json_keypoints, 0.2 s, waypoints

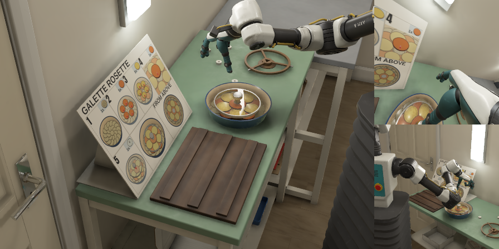R 400 -505 185, -1 0 -100, 39 -92 0, 96, tips 15 -13 123, 24 106 124, 7 106 125, -10 40 66, -22 39 59. Base. Camera 832 802 1033, -19 -76 -63, -97 25 0
{"arm": {"points": [401.1, -505.7, 305.5, 377.7, -452.0, 185.8, 422.7, -558.9, 185.2], "thumb": [14.9, -12.6, 122.9], "index": [24.1, 106.1, 123.8], "middle": [6.8, 106.2, 125.1], "ring": [-10.2, 40.4, 66.2], "little": [-21.6, 39.2, 59.4]}, "base": [0.0, 0.0, 0.000]}

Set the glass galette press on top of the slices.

{"arm": {"points": [407.7, -523.0, 320.8, 384.8, -469.8, 200.8, 429.8, -576.7, 200.8], "thumb": [15.3, -12.3, 122.8], "index": [24.2, 106.1, 123.8], "middle": [6.7, 106.4, 125.0], "ring": [-10.3, 40.4, 65.4], "little": [-21.5, 39.5, 59.1]}, "base": [-0.1, -0.1, 0.000]}
